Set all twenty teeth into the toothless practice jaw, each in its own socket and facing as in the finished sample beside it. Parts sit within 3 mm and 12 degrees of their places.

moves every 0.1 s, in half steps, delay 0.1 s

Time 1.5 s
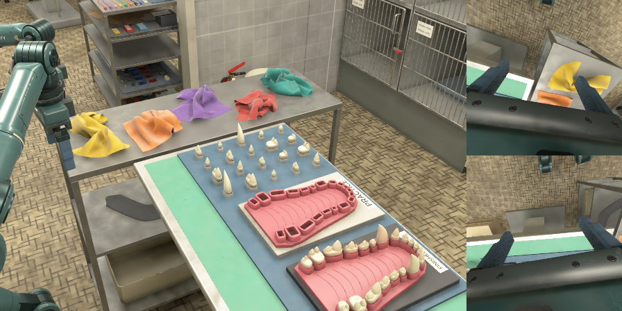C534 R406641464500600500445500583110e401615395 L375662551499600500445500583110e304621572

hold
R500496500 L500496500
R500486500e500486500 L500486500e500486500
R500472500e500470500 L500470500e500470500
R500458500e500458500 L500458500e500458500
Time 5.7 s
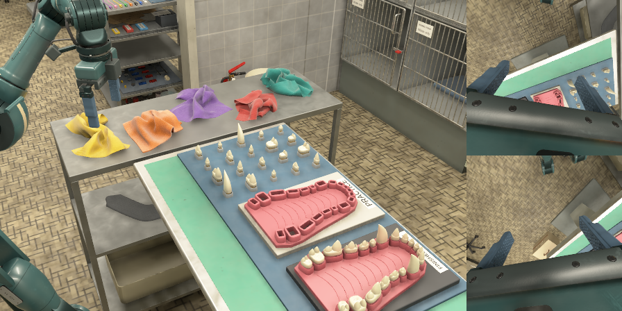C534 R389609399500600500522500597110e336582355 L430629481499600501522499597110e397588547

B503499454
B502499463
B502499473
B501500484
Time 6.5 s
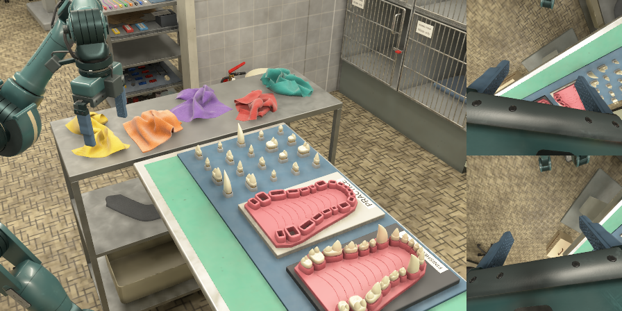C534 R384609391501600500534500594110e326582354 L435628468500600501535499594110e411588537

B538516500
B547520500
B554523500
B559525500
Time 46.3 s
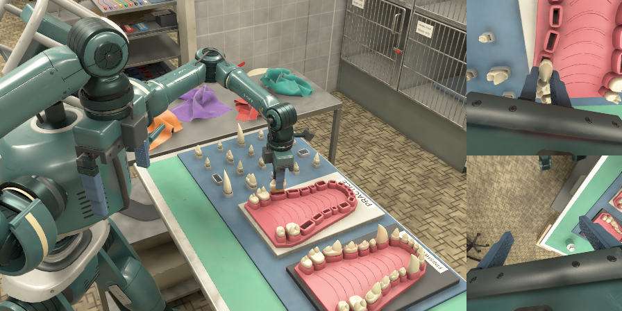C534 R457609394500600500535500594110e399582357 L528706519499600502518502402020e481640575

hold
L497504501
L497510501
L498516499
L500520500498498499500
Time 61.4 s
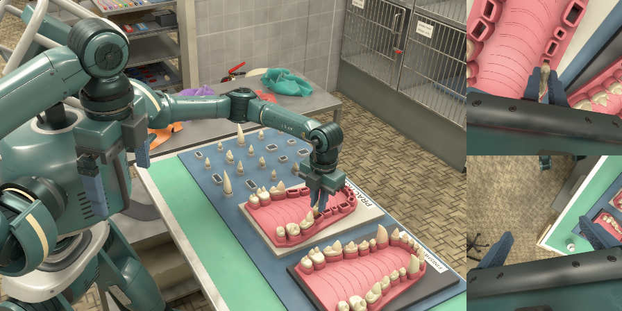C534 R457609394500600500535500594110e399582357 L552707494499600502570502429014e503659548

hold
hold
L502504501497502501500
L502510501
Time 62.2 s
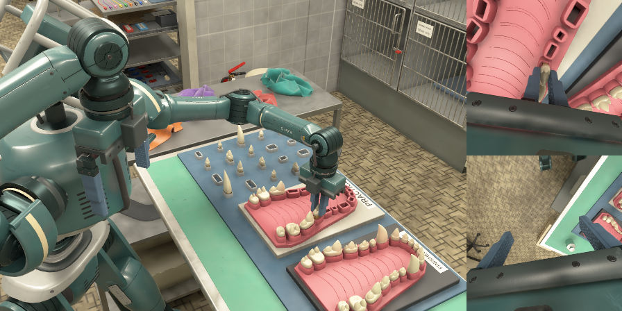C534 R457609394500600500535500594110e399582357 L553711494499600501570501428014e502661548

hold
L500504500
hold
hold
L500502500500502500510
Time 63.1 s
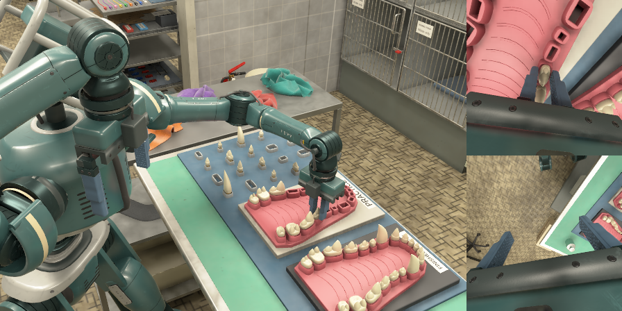C534 R457609394500600500535500594110e399582357 L552713494499600501569501428021e502661548

L500484500
L499462502
L497436505500504500500
L484428521500516500511
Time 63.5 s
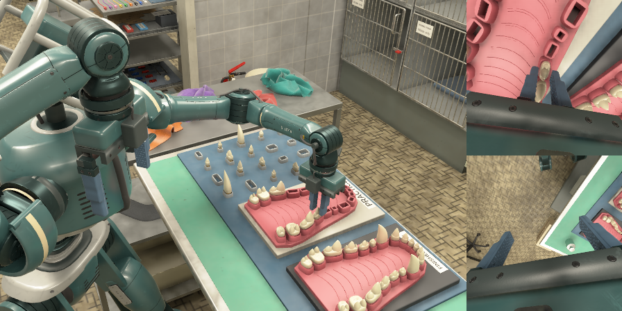C534 R457609394500600500535500594110e399582357 L552705495499600501569501427021e502658549

L466440544500532500500
L446464574500550500500
L431484596500564500500
L419498607500574500500
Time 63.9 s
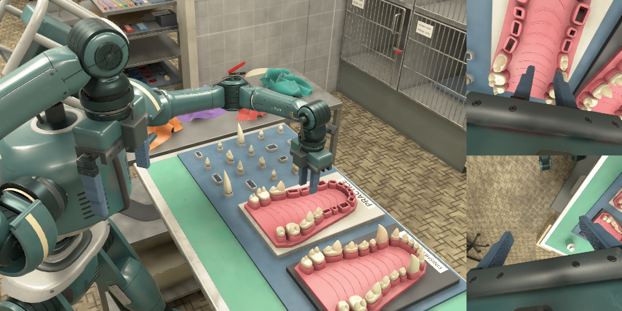C534 R457609394500600500535500594110e399582357 L542696508499600501541501409032e493653563

L415502609500578500500
L414500611500578500500
L416500612502576501500
L416500612502576501500
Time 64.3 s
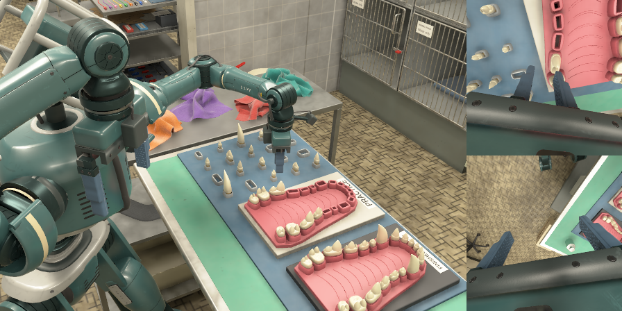C534 R457609394500600500535500594110e399582357 L524696532500600501486501401032e470644582

L416502612500578500500
L416510612500578500500e364436527
L418528613502578501500e371448513
L421552608502574501500e389458501
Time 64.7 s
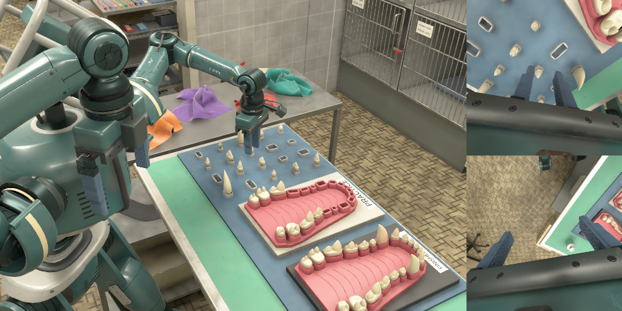C534 R457609394500600500535500594110e399582357 L507698555500600501435500424032e441630589

L427572603502568501500e415466494
L442568579502554501500e447480493
L465548549502534501500
L485526523500516500500
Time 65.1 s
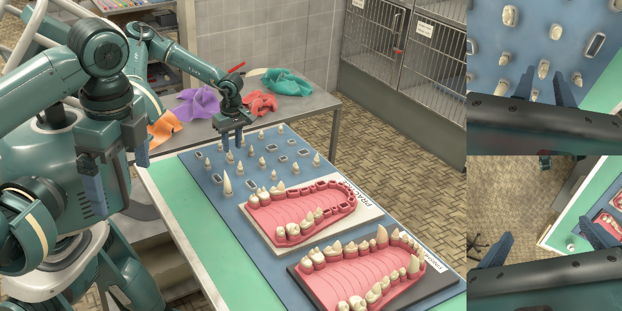C534 R457609394500600500535500594110e399582357 L494711572499600501411499453032e429625588

L496510509500506500500
hold
hold
L501510498
L501522496
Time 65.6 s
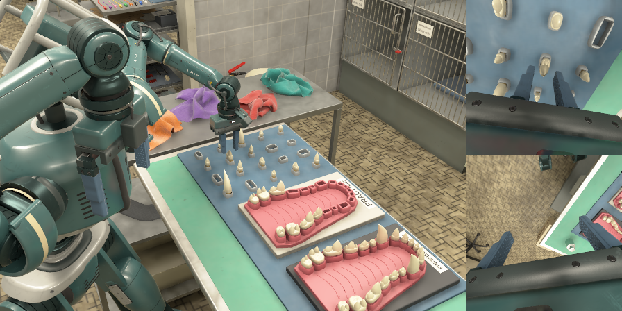C534 R457609394500600500535500594110e399582357 L494713573499600501410499456032e429625588

L499528497
L500524500
L500516500503500499500
L501508498503500499468
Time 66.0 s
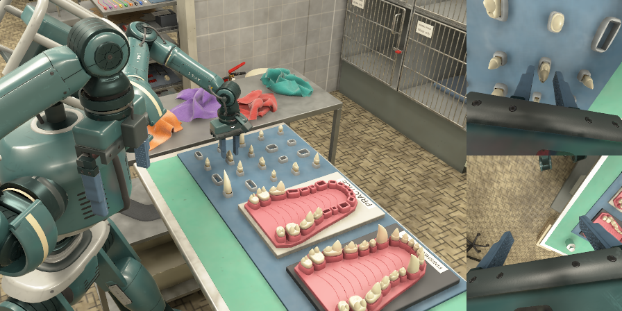C534 R457609394500600500535500594110e399582357 L494718573499600501410500456032e431626588

L501502498500500500500
hold
hold
hold
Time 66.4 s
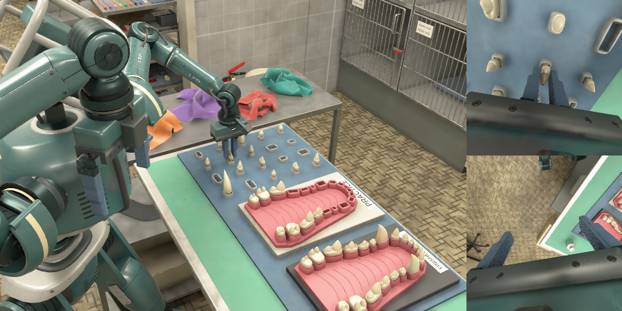C534 R457609394500600500535500594110e399582357 L494718573499600502410500456015e431626588

hold
L500498500
L500490500
L500476500
L502450497500498500500
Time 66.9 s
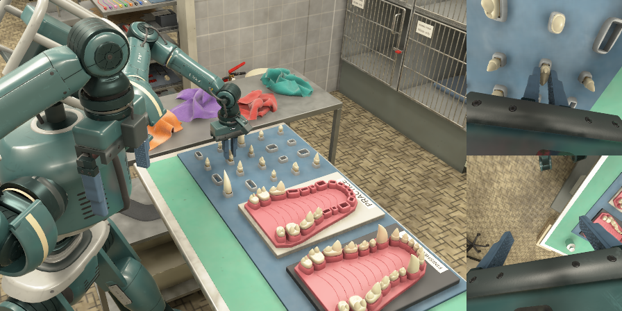C534 R457609394500600500535500594110e399582357 L494717573499600502410500456014e430625588

L509426489500492500500e478496497
L527414467500478500500
L548412443500462500500
L570414419499444502500
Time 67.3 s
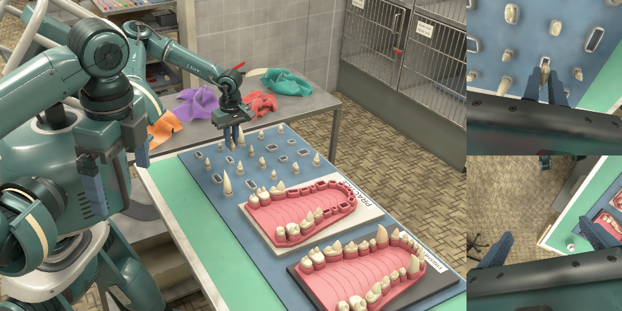C534 R457609394500600500535500594110e399582357 L498701568499600502416501446014e431625588

L586420403499432502500
L591442395500428500500
L591468395500428500500
L591492395498428499500
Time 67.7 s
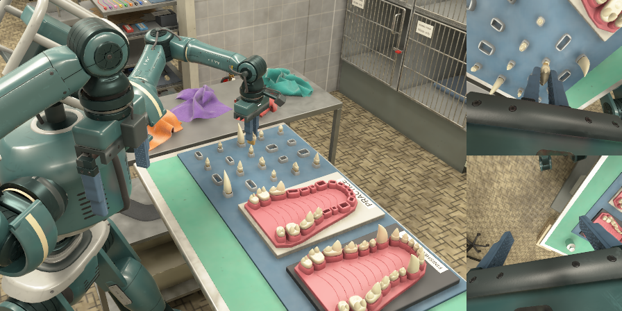C534 R457609394500600500535500594110e399582357 L515687548499600502450501413014e457636587

L590508397498428499500
L585534405501432498500e616568438
L575558416501438498500e593552437
L553576439501456498500
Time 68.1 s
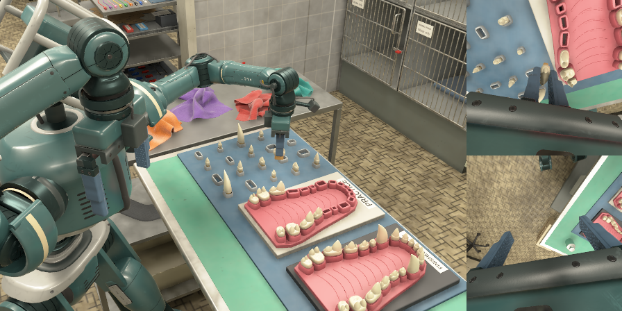C534 R457609394500600500535500594110e399582357 L533691528498600502498502400014e482650575

L530582465498474499500
L512564486
L502538497
L500516500501500498500
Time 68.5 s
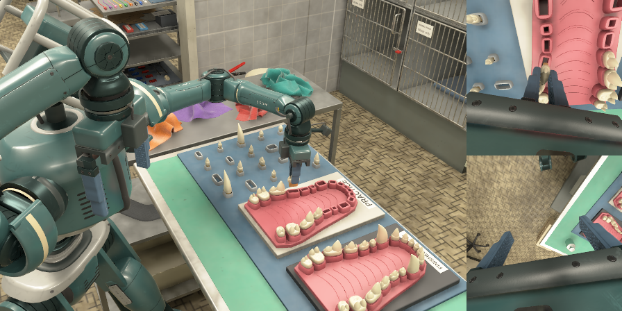C534 R457609394500600500535500594110e399582357 L539705521499600501515501401014e485655571

hold
hold
hold
L499504502
L499510502
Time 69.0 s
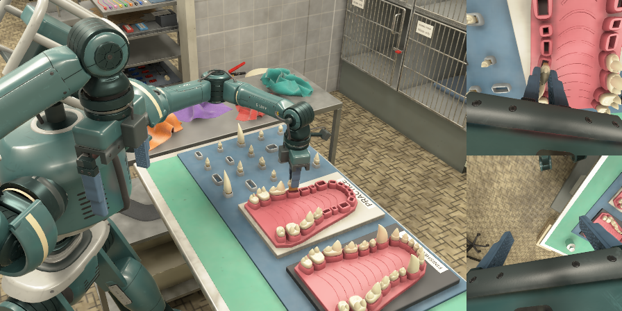C534 R457609394500600500535500594110e399582357 L539707521499600502515502401014e485655571

L499516502
L500520500
L500522500
L500520500
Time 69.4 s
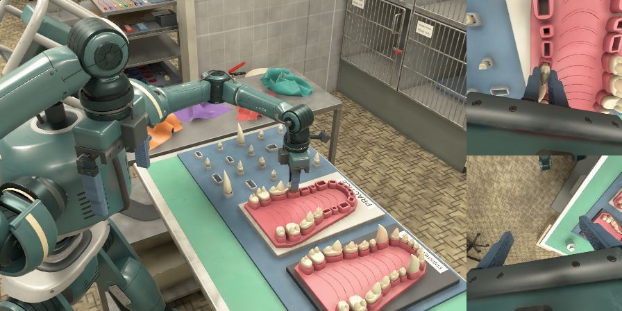C534 R457609394500600500535500594110e399582357 L539710521499600502515502401014e485656571

L500512500
hold
hold
hold
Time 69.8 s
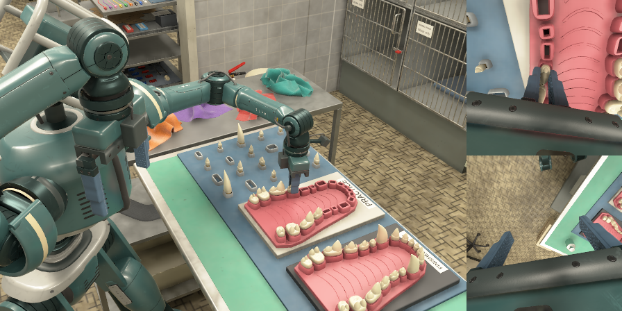C534 R457609394500600500535500594110e399582357 L539712521499600502515502401014e485657571

L500502500499500502510
L500502500499500502507
L500502500500500500500
hold
L500492500
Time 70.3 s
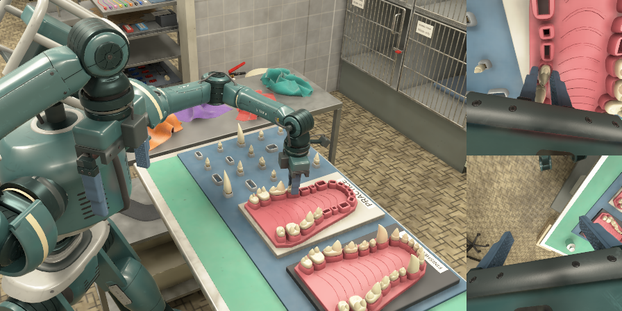C534 R457609394500600500535500594110e399582357 L539712521499600502514502401021e485657571

L500482500
L499458502500502500500
L497430508500506500500
L490426527500520500508
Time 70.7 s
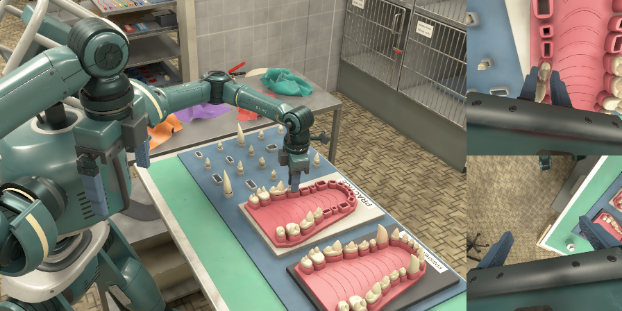C534 R457609394500600500535500594110e399582357 L539706521499600502514502401021e485655572

L477446552500542500500
L465470578500564500500
L457488597500580500500
L452506605500588500500
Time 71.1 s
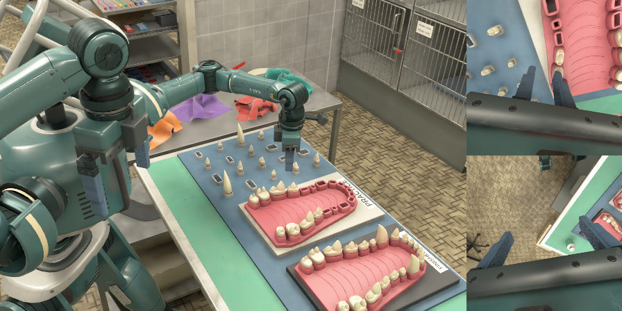C534 R457609394500600500535500594110e399582357 L534696534499600502479501402029e473646581

L450524608500590500500
L452546605500586500500
L458570599502580501500
L467574579502566501500
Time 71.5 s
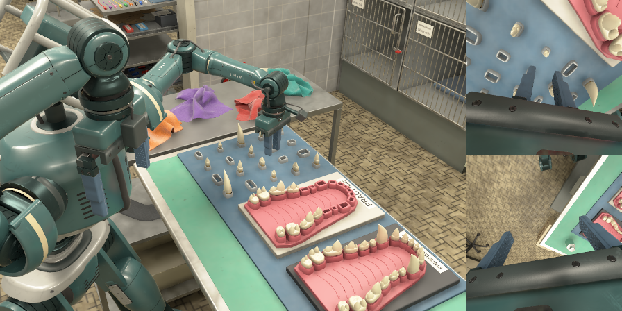C534 R457609394500600500535500594110e399582357 L523703556499600501426500433029e456634587

L480556549500542500500e478490504
L490530522500520500500
L497510508
hold
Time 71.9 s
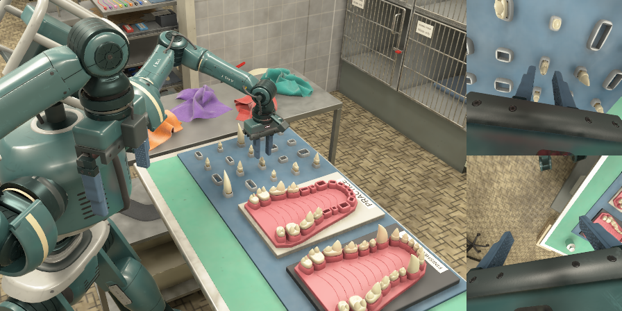C534 R457609394500600500535500594110e399582357 L519713565499600501410500456029e453633588

L500500500500500500500
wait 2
L498510499
L498522499
L498528499
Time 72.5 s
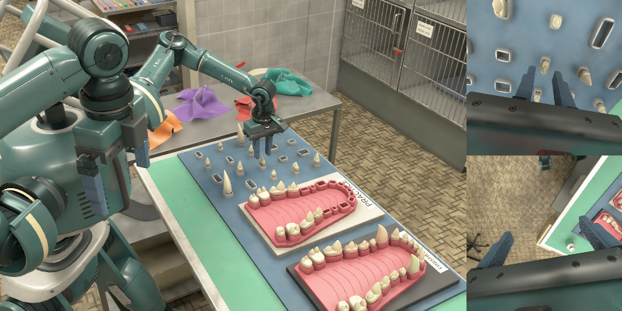C534 R457609394500600500535500594110e399582357 L519714565499600501410500456029e453633588

L501524498
L501516498
L501508498500500500471
L500504500
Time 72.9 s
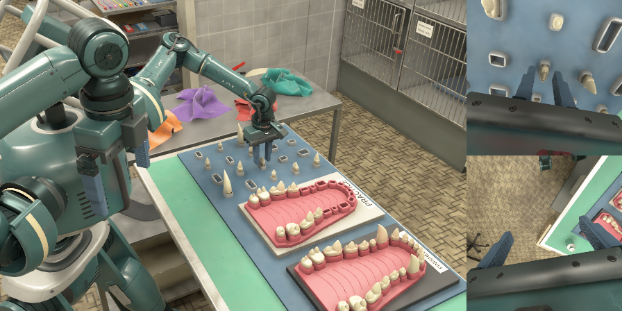C534 R457609394500600500535500594110e399582357 L519718565499600502410500456029e455634587

hold
hold
hold
hold
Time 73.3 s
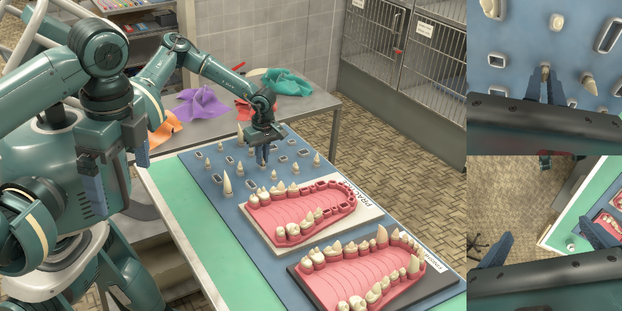C534 R457609394500600500535500594110e399582357 L519719565499600502410500456011e455634587

L500498500
L500490500
L500476500
L502452497500498500500
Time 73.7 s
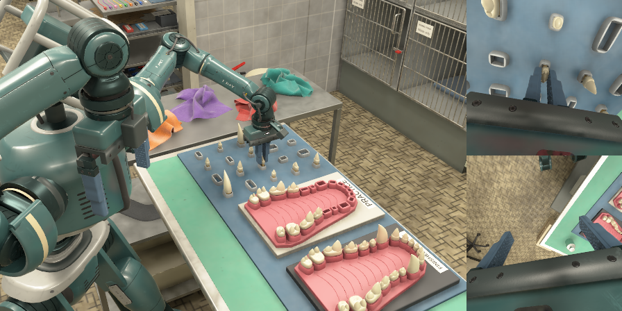C534 R457609394500600500535500594110e399582357 L519717565499600502410500456011e454633587

L507430490500494500500
L518416469500478500500
L534412441500460500500
L552414414500440500500
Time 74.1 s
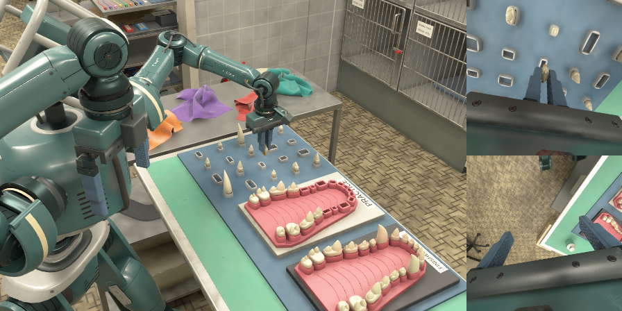C534 R457609394500600500535500594110e399582357 L523700558499600501418500442011e455634587

L563420398499428502500
L569440389499422502500
L570464388500418500500e618562434
L568488387501418498500e609550423
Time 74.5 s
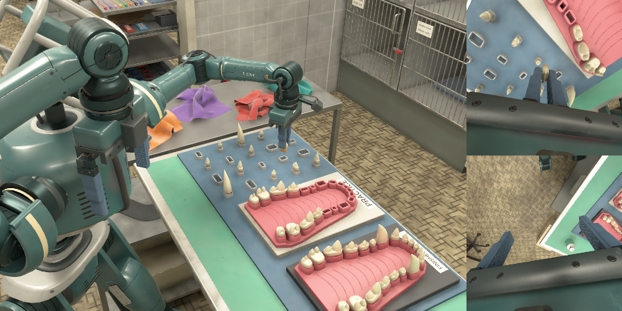C534 R457609394500600500535500594110e399582357 L537687536498600501461500408011e478648578

L568506387501420498500
L570536388500420500500
L567562391500420500500
L562578399501426498500
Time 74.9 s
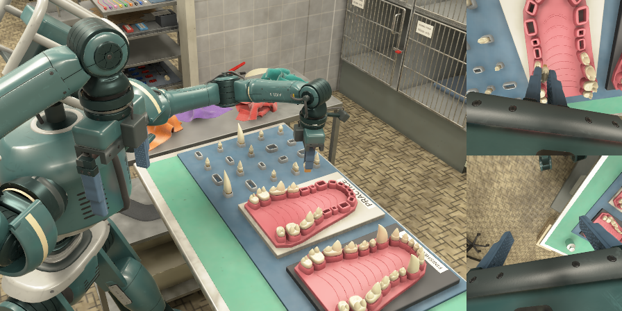C534 R457609394500600500535500594110e399582357 L551693513498600502518502402011e497657558

L552580414501436498500
L534562441499456497500
L518538469499476497500
L508516491498490499500
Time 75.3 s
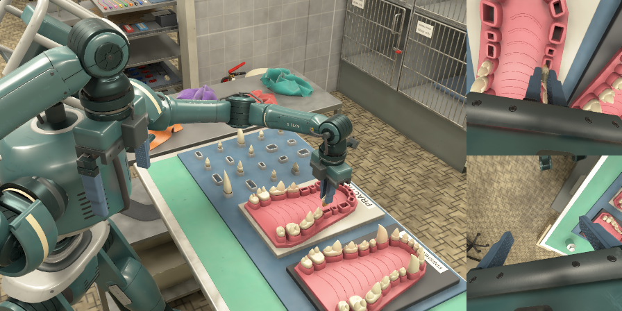C534 R457609394500600500535500594110e399582357 L559706499499600502549502413011e503663546

L503506499
L500502500500500500500
hold
hold
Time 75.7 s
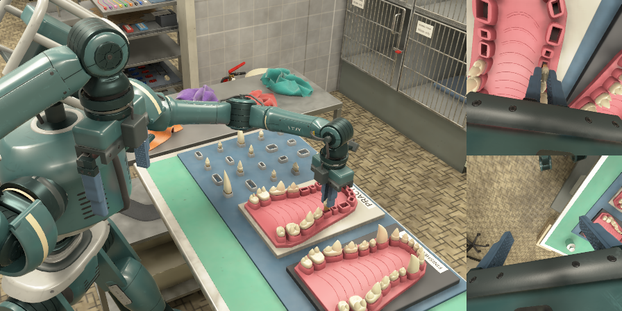C534 R457609394500600500535500594110e399582357 L559707499499600502551502414011e503663545

L499504502
L499510502
L499516502
L499520502
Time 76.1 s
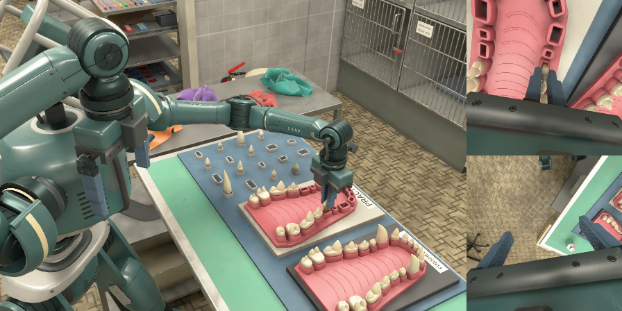C534 R457609394500600500535500594110e399582357 L559709499499600502550502414011e503664546

L500522500
L500522500
hold
L500504500
